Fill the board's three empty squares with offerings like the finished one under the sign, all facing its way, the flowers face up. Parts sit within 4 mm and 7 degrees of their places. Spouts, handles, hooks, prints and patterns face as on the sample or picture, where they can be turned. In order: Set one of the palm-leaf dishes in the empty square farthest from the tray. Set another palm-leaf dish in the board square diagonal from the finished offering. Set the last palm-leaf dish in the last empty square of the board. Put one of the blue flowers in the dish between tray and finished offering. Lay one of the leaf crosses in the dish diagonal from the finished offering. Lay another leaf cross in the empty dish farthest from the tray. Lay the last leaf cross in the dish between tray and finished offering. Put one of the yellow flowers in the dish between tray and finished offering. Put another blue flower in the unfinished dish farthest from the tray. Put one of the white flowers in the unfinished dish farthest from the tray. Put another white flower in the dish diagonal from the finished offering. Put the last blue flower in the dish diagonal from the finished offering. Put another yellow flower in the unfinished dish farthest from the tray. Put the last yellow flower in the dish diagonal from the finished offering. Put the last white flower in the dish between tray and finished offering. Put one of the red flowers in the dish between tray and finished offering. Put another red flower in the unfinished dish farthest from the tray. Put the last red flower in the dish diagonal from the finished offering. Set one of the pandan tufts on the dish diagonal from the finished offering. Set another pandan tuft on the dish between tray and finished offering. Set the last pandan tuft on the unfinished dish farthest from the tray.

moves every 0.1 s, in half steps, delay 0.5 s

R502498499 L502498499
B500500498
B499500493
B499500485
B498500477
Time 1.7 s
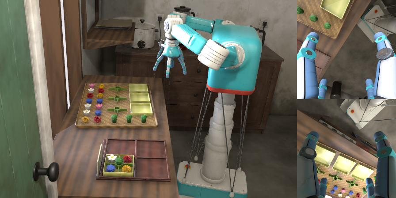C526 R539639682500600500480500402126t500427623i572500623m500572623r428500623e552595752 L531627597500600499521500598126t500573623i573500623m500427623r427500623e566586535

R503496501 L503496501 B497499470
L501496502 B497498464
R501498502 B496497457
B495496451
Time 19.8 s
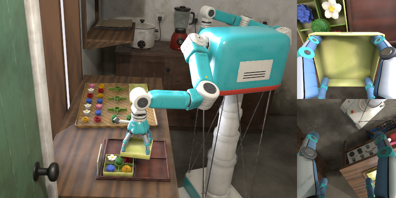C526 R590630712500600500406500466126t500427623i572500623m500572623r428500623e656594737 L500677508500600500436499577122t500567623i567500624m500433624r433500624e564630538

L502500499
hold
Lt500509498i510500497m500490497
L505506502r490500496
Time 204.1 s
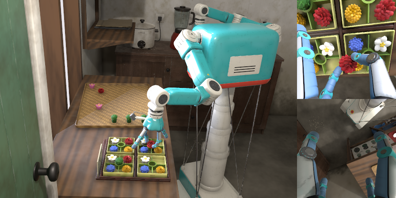C526 R584630731500600500406500466126t500427623i572500623m500572623r428500623e649594756 L513679516492599494435500576029t500521623i590500614m500479623r410500613e573637564

hold
hold
L500498500
L501500502
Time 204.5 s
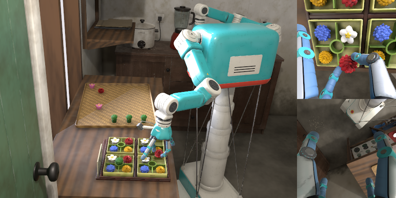C526 R584630731500600500406500466126t500427623i572500623m500572623r428500623e649594756 L520681505493600493429500571029t500521623i590500614m500479623r410500613e572636563

L503504505
L503508510501500502500
L502508508
L502514504
L501524502
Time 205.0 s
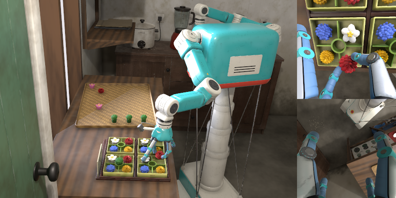C526 R584630731500600500406500466126t500427623i572500623m500572623r428500623e649594756 L520682505493600493429500571029t500521623i590500614m500479623r410500613e572636563

L500526500
L500520500
L500512500
hold
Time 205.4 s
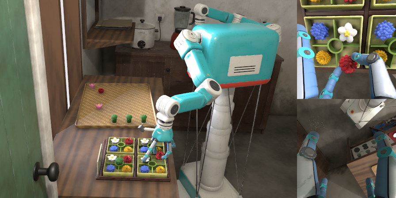C526 R584630731500600500406500466126t500427623i572500623m500572623r428500623e649594756 L521684506493599493429500571029t500521623i590500614m500479623r410500613e573637564

hold
hold
Lt500499500i501500499m500501500
Lt500499500i501500500m500501500
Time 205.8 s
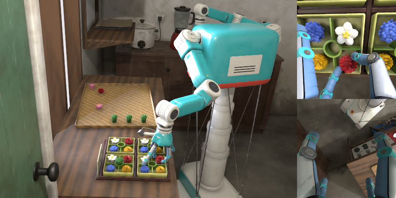C526 R584630731500600500406500466126t500427623i572500623m500572623r428500623e649594756 L521689507493599493429500571029t500521623i590500614m500479623r410500613e572639565

Lt500502500m500498500
Lt500503500i501500499m500497500
Lt500503500m500497500
Lt500503500r499500499
Li503500497r497500497
Li505500496m500499500r496500496
L500488500r495500496
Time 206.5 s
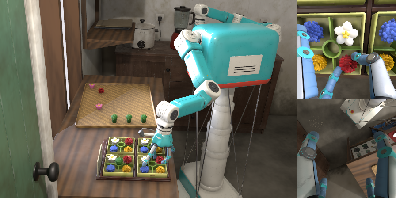C526 R584630731500600500406500466126t500427623i572500623m500572623r428500623e649594756 L521690507493599493429500571030t500522623i590500614m500478623r410500613e572639565

L500468500i504500497
L492454515e506494499
L478454543e508506507
L466468572e509516513
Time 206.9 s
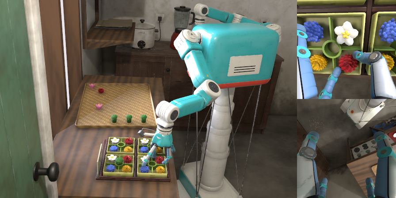C526 R584630731500600500406500466126t500427623i572500623m500572623r428500623e649594756 L521689507493599493429500571037t500526623i591500613m500475623r409500612e572639565

L456482589e507524517
L453492595e499528519
L452496598e490530519
L452496598e484530517
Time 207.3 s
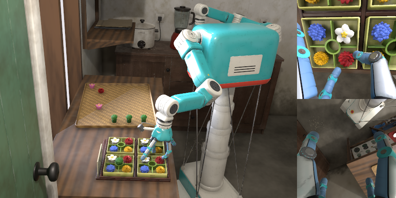C526 R584630731500600500406500466126t500427623i572500623m500572623r428500623e649594756 L519683509493599493429500571038t500526623i596500609m500475623r404500609e573638564

L452498598e476530515
L452498598e469530514
L451498596e469518505
L451498596e469506496
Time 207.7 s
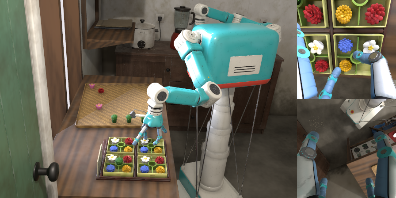C526 R584630731500600500406500466126t500427623i572500623m500572623r428500623e649594756 L510679529492599493429500571038t500526623i596500609m500475623r404500609e575642568

L452496598e464496487
L452496598502500499500e455490483
L452498598e444492484
L452498598e436488482
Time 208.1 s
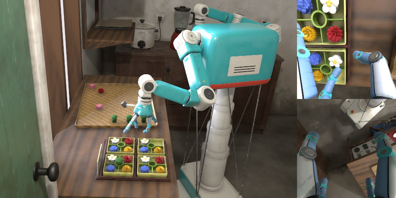C526 R584630731500600500406500466126t500427623i572500623m500572623r428500623e649594756 L499679550492599493429500571038t500526623i596500609m500475623r404500609e570649571

L452498598e427480482
L453496595e419480488
L452496598e409476491
L452498598e402476499
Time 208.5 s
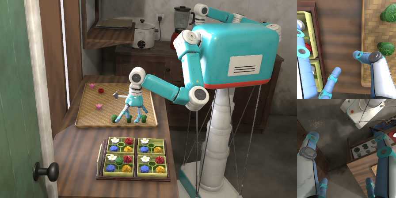C526 R584630731500600500406500466126t500427623i572500623m500572623r428500623e649594756 L488679572493599493429500571038t500526623i596500609m500475623r404500609e562649569

L452496598502500499500e396472509
L452496598e396468516
L452496598e394466526
L452498598e394460535
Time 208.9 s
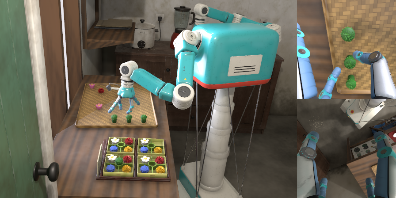C526 R584630731500600500406500466126t500427623i572500623m500572623r428500623e649594756 L477679593493599493429500571038t500526623i596500609m500475623r404500609e546645566

L454498597e399464548
L454496597e409480563
L454496597e415478570
L452496598e422480575
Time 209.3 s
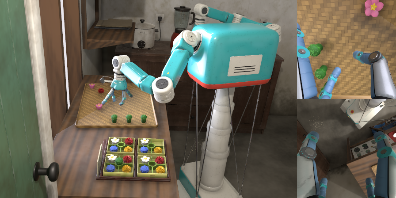C526 R584630731500600500406500466126t500427623i572500623m500572623r428500623e649594756 L466679615493599493429500571038t500526623i596500609m500475623r404500609e523639567

L451496596
L452496598
L454496597
L457496590
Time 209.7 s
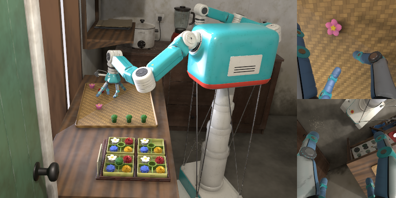C526 R584630731500600500406500466126t500427623i572500623m500572623r428500623e649594756 L456679636493599493429500571038t500526623i596500609m500475623r404500609e501632578

L460496579e471508587
L468496564e482510573
L480498544
L487496527
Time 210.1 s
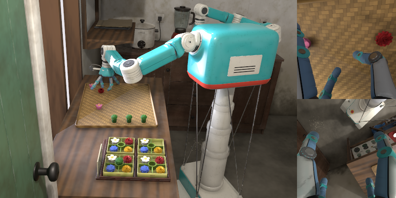C526 R584630731500600500406500466126t500427623i572500623m500572623r428500623e649594756 L445679658493599493429500571038t500526623i596500609m500475623r404500609e485629596

hold
L500498500
hold
hold
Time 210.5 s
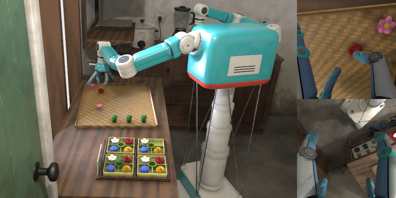C526 R584630731500600500406500466126t500427623i572500623m500572623r428500623e649594756 L437679674493599492429500571038t500526623i596500609m500475623r404500609e478630615

L500520500t500504500m500496500
L499542503
L501548502m500496500
L501542502
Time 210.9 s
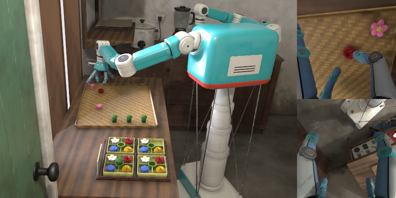C526 R584630731500600500406500466126t500427623i572500623m500572623r428500623e649594756 L436679676492599493429500571038t500526623i596500609m500475623r404500609e478630619

L502534499
L500524500
L499512498
L502502499
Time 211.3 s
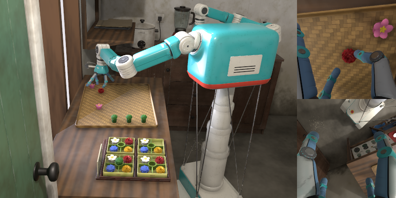C526 R584630731500600500406500466126t500427623i572500623m500572623r428500623e649594756 L436686677492599493429500571044t500529623i596500609m500472623r404500609e478632619

hold
hold
Lt500495500m500505500
Lt500494500
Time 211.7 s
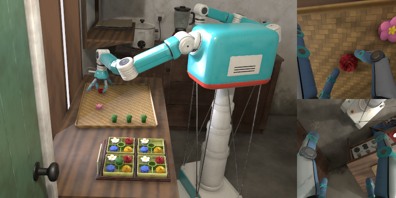C526 R584630731500600500406500466126t500427623i572500623m500572623r428500623e649594756 L436693677492599493429500571046t500530623i596500609m500470623r404500609e480635620

Lt500494500m500506500
Lt500494500m500506500
Lt500494500m500506500
Lt500494500m500506500
Lt500497498m500505498
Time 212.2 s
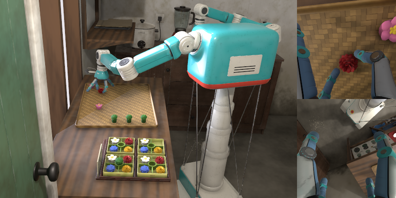C526 R584630731500600500406500466126t500427623i572500623m500572623r428500623e649594756 L436693677492599493429500571042t500527623i596500609m500472623r404500609e480636620

Lt500498498i498500501r501500501
Li498500502r502500502
L500498500i498500502r503500502e493486499
Li496500503m500503499e485466497
Li498500502e482456496
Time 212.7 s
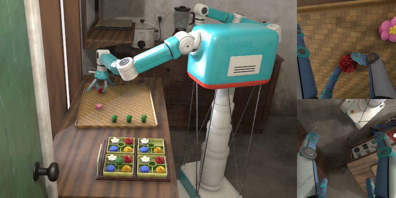C526 R584630731500600500406500466126t500427623i572500623m500572623r428500623e649594756 L436693677492599493429500571031t500521624i596500609m500477624r404500609e480636620

Lr503500502e481454499
L502498499501500497500i498500501e484454499
Li499500500r502500502e484454504
L502498499500500500500e487458505
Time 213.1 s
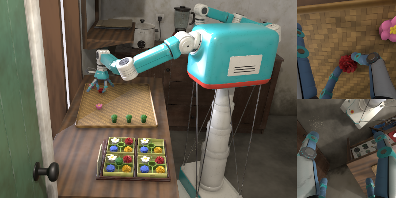C526 R584630731500600500406500466126t500427623i572500623m500572623r428500623e649594756 L436693677492599493429500571030t500521623i595500610m500478623r406500610e479635620

L501490497i499500501r501500501e490462503
L501470497e494468497
L504452491e496462484
L516440474
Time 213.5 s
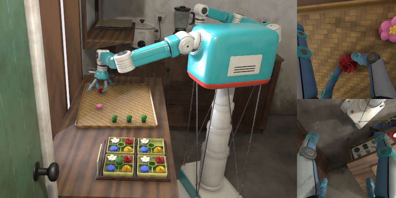C526 R584630731500600500406500466126t500427623i572500623m500572623r428500623e649594756 L436693677493599493429500571030t500521623i592500612m500478623r409500612e475625620

L529440451
Re498500501 L542460429e510384450
L551480417e519340481
L558492413e529322525
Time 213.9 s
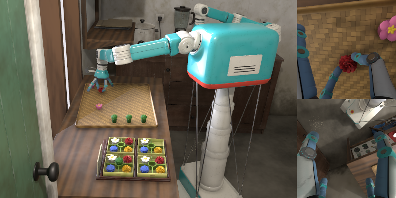C526 R584630731500600500406500466126t500427623i572500623m500572623r428500623e649594756 L436690677493599493429500571030t500521623i591500613m500478623r410500613e473616620

L558498413499500498500e535348558
L554496409
L555498406
L555498406
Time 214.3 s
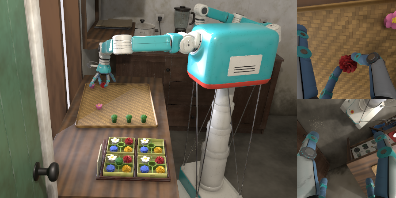C526 R584630731500600500406500466126t500427623i572500623m500572623r428500623e649594756 L441680667492599493429499571030t500521623i590500614m500478623r410500614e474598611

L556498408
L556498409500500500500
L557500407500498500500
L557500407
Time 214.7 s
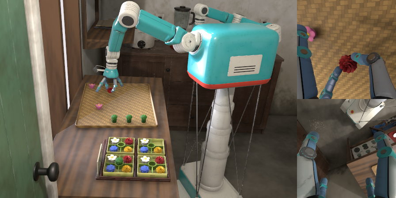C526 R584630732500600500406500466126t500427623i572500623m500572623r428500623e649594756 L454679648493599492430500571030t500521623i590500614m500478623r410500614e481565620

L557498407
L556498409
L557500407
L556500405e481528463
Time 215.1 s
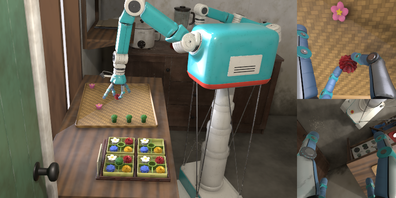C526 R584630731500600500406500466126t500427623i572500623m500572623r428500623e649594756 L467679627493599493430500571030t500521623i590500614m500478623r410500614e487555625

L556500408e483528446
L556500409
L557500407
L556498405498500501500
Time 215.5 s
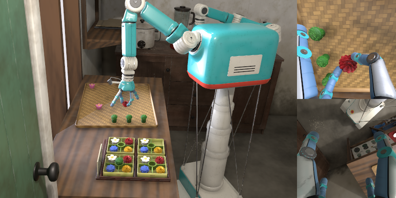C526 R584630731500600500406500466126t500427623i572500623m500572623r428500623e649594756 L479679607493600493429500571030t500521623i590500614m500478623r410500614e485557635

L557498407
L557500407
L559500406
L557500407
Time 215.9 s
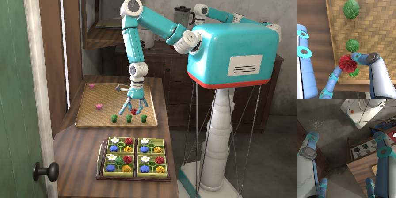C526 R584630731500600500406500466126t500427623i572500623m500572623r428500623e649594756 L492679587493600493429500571030t500521623i590500614m500478623r410500614e481564625

L555500410
L549504420e518550434
L542508433e517548446
L528514454e514540461
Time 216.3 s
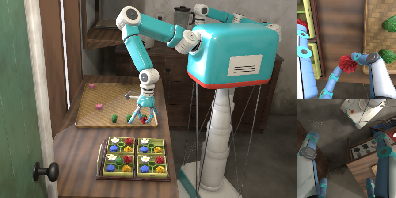C526 R584630731500600500406500466126t500427623i572500623m500572623r428500623e649594756 L504679566493599493429500571030t500521623i590500614m500478623r410500614e479573610

L519510467
L509506486
hold
hold
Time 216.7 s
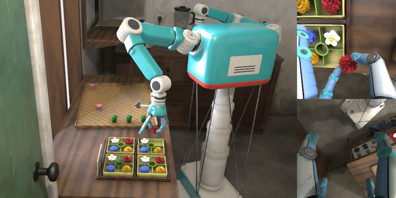C526 R584630731500600500406500466126t500427623i572500623m500572623r428500623e649594756 L517679547493599493429500571030t500521623i590500614m500478623r410500614e482583595

hold
hold
L495504498501500502500
L492508497
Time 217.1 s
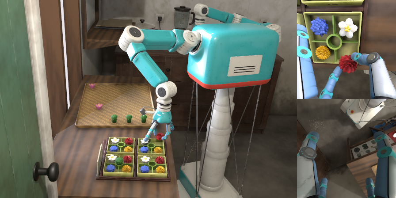C526 R584630731500600500406500466126t500427623i572500623m500572623r428500623e649594756 L521682539493600493429500571030t500521623i590500614m500478623r410500614e485589588

L493508499
L496510500
L497516499
L499522498
L500522500
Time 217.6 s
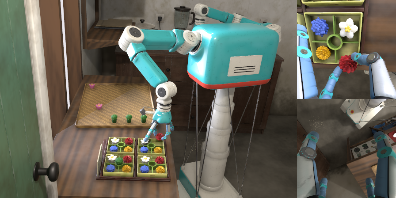C526 R584630731500600500406500466126t500427623i572500623m500572623r428500623e649594756 L521682539493599493429500571030t500521623i590500614m500478623r410500614e485589588

L500518500
L500510500
hold
hold
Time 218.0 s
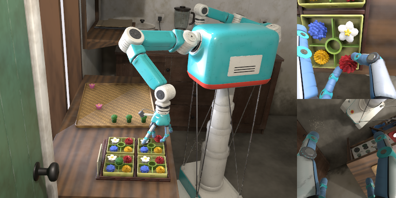C526 R584630731500600500406500466126t500427623i572500623m500572623r428500623e649594756 L519685539493599493429500571030t500521623i590500614m500478623r410500614e485590588

hold
Lt500499500m500502499
Lt500499500m500501500
Lt500502500m500498500
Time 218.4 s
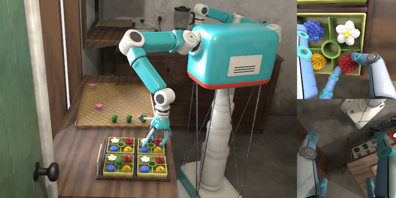C526 R584630731500600500406500466126t500427623i572500623m500572623r428500623e649594756 L519689539493599493429500571030t500521623i590500614m500478623r410500614e485593586

Lt500503500m500497500
Lt500503500m500497500
Li501500499r499500499
Lm500498500
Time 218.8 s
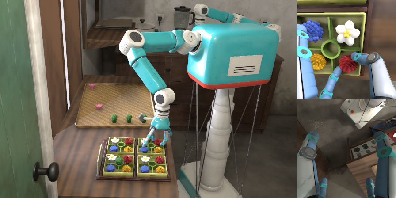C526 R584630731500600500406500466126t500427623i572500623m500572623r428500623e649594756 L519690539493599493429500571030t500521623i590500614m500478623r410500614e485593586

hold
L502488499
L502470499
L497454508i503500498r498500498
L491444525502500499500t500501500i504500497r496500497
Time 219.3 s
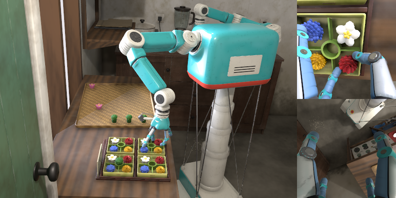C526 R584630731500600500406500466126t500427623i572500623m500572623r428500623e649594756 L519689539493599493429500571036t500524623i590500614m500476623r410500613e485593586

L484446547503500496500i504500497r496500497
L476460571503500496500i503500498
L473478586503500496500r498500498
L470490590505500497500i502500498
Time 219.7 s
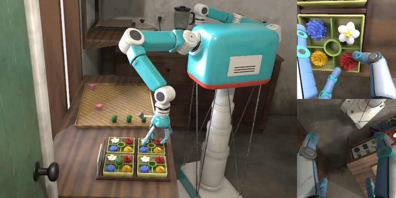C526 R584630731500600500406500466126t500427623i572500623m500572623r428500623e649594756 L519685539493599493429500571037t500525623i590500613m500474623r409500613e485591587

L472494589505500497500
L472496589504500495500
L471498592504500495500i503500497
L471498592504500495500
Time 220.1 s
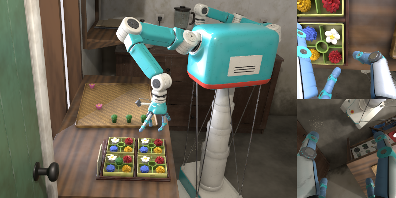C526 R584630731500600500406500466126t500427623i572500623m500572623r428500623e649594756 L515676552494600494429500571038t500525623i594500610m500474623r405500610e482581597

L475498581
L476496571504500498500
L481496558504500498500i502500498
L486498541
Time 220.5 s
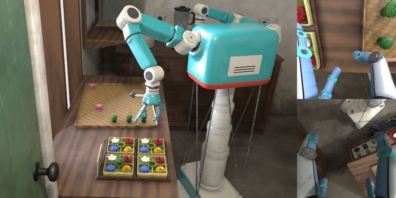C526 R584630731500600500406500466126t500427623i572500623m500572623r428500623e649594756 L509675572497600497429500571038t500525623i594500610m500474623r404500608e480571611

L492498524502500499500
L498498510i503500497
hold
hold
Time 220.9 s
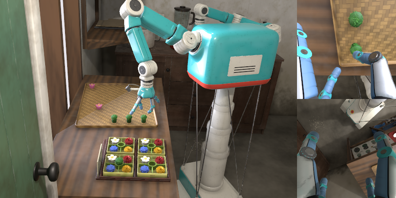C526 R584630731500600500406500466126t500427623i572500623m500572623r428500623e649594756 L503675589499600499429500571038t500525623i594500610m500474623r404500608e483562621

L504520498t500504500m500496500
L504542498
L504548498
L502542499
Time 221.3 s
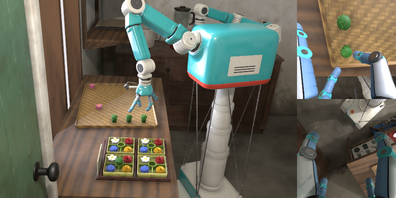C526 R584630731500600500406500466126t500427623i572500623m500572623r428500623e649594756 L502675594500600500429500571038t500525623i594500611m500474623r404500608e484559624

L500532500
L500524500
L499512498
hold
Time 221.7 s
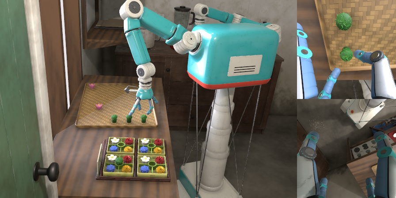C526 R584630731500600500406500466126t500427623i572500623m500572623r428500623e649594756 L503682594500600500429500571044t500529623i594500610m500472623r404500608e482563620

hold
hold
Lt500495500i502500498m500505500
hold
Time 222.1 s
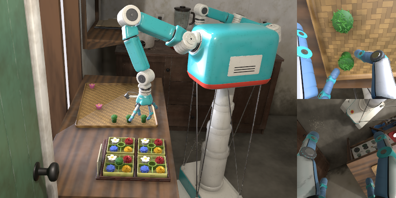C526 R584630731500600500406500466126t500427623i572500623m500572623r428500623e649594756 L503689594500600500429500571046t500529623i594500610m500471623r404500608e480569614

Lt500495500m500505500
Lt500495500m500505500
Lt500495500m500505500
Lt500495500m500505500
Lt500495500m500505500
Lt500498500m500501500
